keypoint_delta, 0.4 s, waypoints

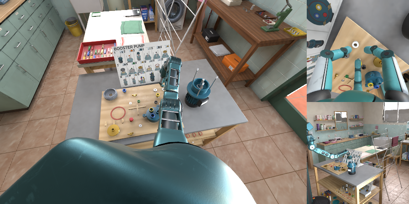R 90 642 576, 0 100 0, 27 0 -96, 38, tips 0 -27 153, 23 13 152, -24 14 152. Base. Head 34 57. Camera 737, 0 84 54, 100 0 0

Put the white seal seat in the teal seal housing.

R490555504499500504503500496i500500500m500500500 B500500500
